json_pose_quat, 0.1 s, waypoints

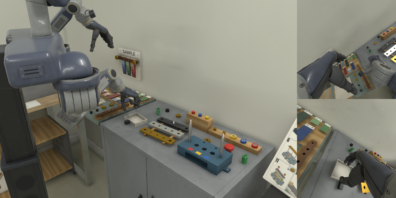R 424 252 979, 0 0 -100, 100 3 0, 46, tips 15 17 125, 24 77 126, 6 77 125, -10 40 66, -21 39 60. L 323 331 1302, 0 -1 -100, -97 -26 0, 96, tips 15 12 123, 21 -106 124, 4 -106 125, -13 -107 122, -28 -104 102. Base. Camera -35 -874 1555, 42 82 -40, 89 -46 -2
{"right": {"position": [0.424, 0.252, 0.979], "rotation": [0.002, -0.696, -0.718, 0.000], "gripper": 0.046, "thumb": [0.015, 0.017, 0.125], "index": [0.024, 0.077, 0.126], "middle": [0.006, 0.077, 0.125], "ring": [-0.010, 0.040, 0.066], "little": [-0.021, 0.039, 0.060]}, "left": {"position": [0.323, 0.331, 1.302], "rotation": [0.004, 0.794, -0.608, 0.001], "gripper": 0.096, "thumb": [0.015, 0.012, 0.123], "index": [0.021, -0.106, 0.124], "middle": [0.004, -0.106, 0.125], "ring": [-0.013, -0.107, 0.122], "little": [-0.028, -0.104, 0.102]}, "base": [0.000, 0.000, 0.000]}

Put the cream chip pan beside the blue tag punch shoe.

{"right": {"position": [0.397, 0.221, 0.979], "rotation": [0.002, -0.669, -0.743, 0.001], "thumb": [0.015, 0.016, 0.125], "little": [-0.021, 0.039, 0.059]}, "left": {"position": [0.322, 0.331, 1.302], "rotation": [0.003, 0.791, -0.612, 0.001]}}
